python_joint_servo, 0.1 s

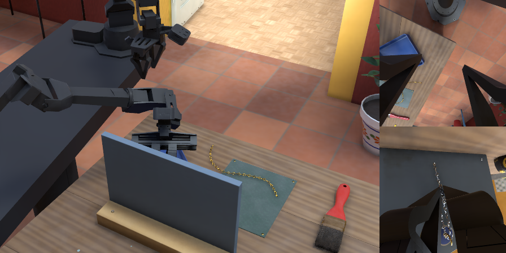R joints 45 49 59 -55 102 117, 512 -252 98, 29 -83 -47, 94 35 -2, 4. L joints 54 24 68 1 86 53, 341 78 170, -1 -3 -100, 1 100 -3, 66. Camera 839 -1015 850, -26 76 -59, 94 33 0
right.servo_j([0.779, 0.864, 1.030, -0.954, 1.778, 2.043])
right.gripper.move(0.004)
left.servo_j([0.937, 0.427, 1.192, 0.025, 1.502, 0.922])
left.gripper.move(0.066)

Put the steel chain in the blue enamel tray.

right.servo_j([0.793, 0.791, 1.034, -0.964, 1.761, 1.941])
right.gripper.move(0.000)
